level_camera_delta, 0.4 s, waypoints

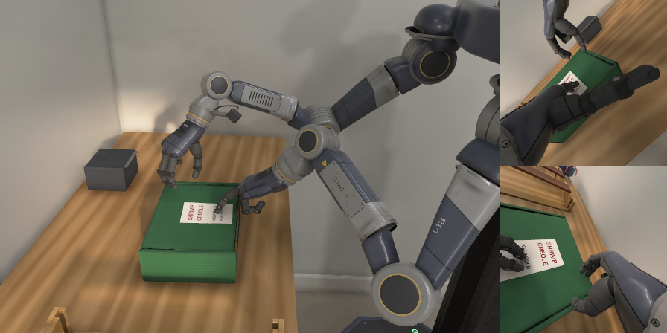R -152 495 833, -1 100 0, -74 0 -67, 50, tips 15 14 124, 24 79 125, 6 79 125, -10 40 66, -21 39 60. L 24 530 730, -2 100 0, 97 2 -25, 96, tips 123 -11 37, 30 -133 108, 3 -136 117, -9 -33 67, -19 -34 62. Base. Camera 608, 1 48 88, 100 -2 0

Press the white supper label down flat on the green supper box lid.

R495520490500496499501t500500500i500500500r500500500l500500500 L499504498499500497500t500500500i500499498m500501500r500500500l500500500 B500500500
